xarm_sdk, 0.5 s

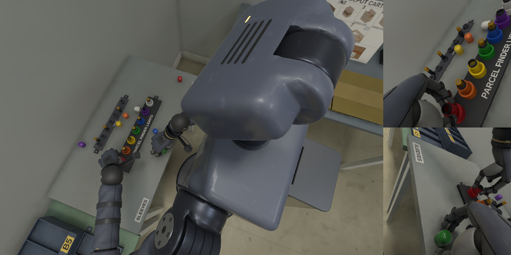R 300 22 883, 0 0 -100, 57 82 0, 36, tips 15 21 124, 24 72 126, 6 73 125, -10 40 66, -21 39 59. L 452 153 910, 0 0 -100, -90 43 0, 15, tips 15 -32 123, 25 -62 125, 6 -63 125, -10 -42 56, -22 -42 51. Base. Camera 96 153 1777, 14 -31 -94, -90 -44 0
right.set_servo_cartesian([300.2, 22.0, 883.1, -180.0, 0.0, 145.1])
right.set_gripper_position(319)
right.move_thumb(14.9, 21.4, 124.3)
right.move_index(24.2, 72.4, 125.8)
right.move_middle(6.1, 72.5, 125.2)
right.move_ring(-9.7, 39.9, 65.5)
right.move_little(-21.4, 39.4, 59.3)
left.set_servo_cartesian([452.5, 153.4, 909.8, -180.0, 0.1, -115.2])
left.set_gripper_position(137)
left.move_thumb(15.3, -32.2, 123.5)
left.move_index(24.6, -62.2, 124.9)
left.move_middle(5.5, -63.1, 125.1)
left.move_ring(-10.1, -42.1, 56.0)
left.move_little(-21.8, -41.7, 50.7)
base.move(0.0, 0.0, 0.0)

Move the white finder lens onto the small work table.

right.set_servo_cartesian([300.7, 22.1, 882.8, -180.0, 0.0, 145.1])
right.set_gripper_position(316)
right.move_thumb(15.1, 21.6, 124.3)
right.move_index(24.1, 72.4, 125.8)
right.move_middle(6.0, 72.1, 125.2)
right.move_ring(-9.7, 39.5, 65.0)
right.move_little(-20.7, 38.9, 59.5)
left.set_servo_cartesian([452.7, 153.4, 906.2, -179.9, 0.1, -115.2])
left.set_gripper_position(5)
left.move_thumb(17.3, -58.2, 113.5)
left.move_index(21.4, -48.5, 119.8)
left.move_middle(5.2, -49.4, 119.0)
left.move_ring(-10.2, -42.3, 55.9)
left.move_little(-21.2, -41.1, 51.1)
